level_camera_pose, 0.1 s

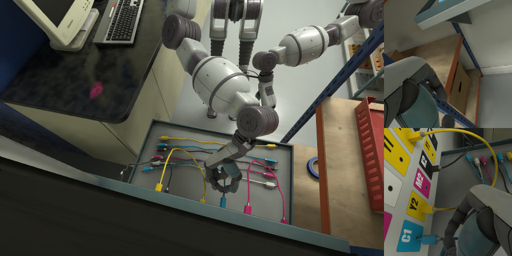R 54 628 102, 11 67 -74, -84 46 29, 0, tips 25 46 135, 28 63 136, 9 56 77. L 288 836 521, 0 100 0, -34 0 94, 17, tips 24 -32 133, 26 -84 135, 9 -55 93. Base. Camera 1539, -7 88 46, 100 7 0
R513657275511567426416546529000t500500500i500500500m500500500 L572709380500600500466500594017t500500500i500500500m500500500 B500500500

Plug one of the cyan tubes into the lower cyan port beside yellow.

R513658275511567426416546529000t501514492i503487491 Lm500501499
